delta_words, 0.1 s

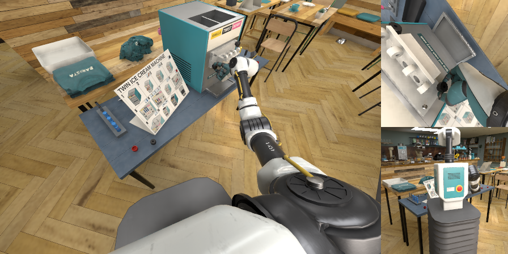R 165 434 718, -74 3 67, 23 95 22, 14, tips 15 27 124, 15 67 125, 6 45 62, -10 43 56, -22 42 51. Base. Head -20 52. Camera 1364, 2 84 55, 100 -3 0

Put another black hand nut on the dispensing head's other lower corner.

R left 1 up 1 away 1 tipnear 1 tipleft 1 open 3t500497500i501503500m500499501r500500500l501499501 B500500500
